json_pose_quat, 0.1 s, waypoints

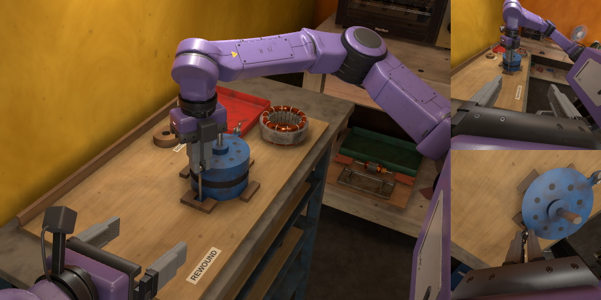R 547 -153 113, -1 0 -100, -66 -75 1, 12. L 490 158 221, -11 -95 -28, -99 11 3, 94. Camera 243 531 682, 28 -76 -58, -93 -36 2
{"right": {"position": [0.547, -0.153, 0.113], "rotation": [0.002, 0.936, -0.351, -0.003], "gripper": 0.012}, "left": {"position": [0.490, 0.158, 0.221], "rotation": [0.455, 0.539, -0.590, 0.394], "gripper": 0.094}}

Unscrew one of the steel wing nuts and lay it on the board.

{"right": {"position": [0.548, -0.153, 0.113], "rotation": [0.002, 0.990, 0.139, -0.001], "gripper": 0.000}, "left": {"position": [0.490, 0.159, 0.221]}}
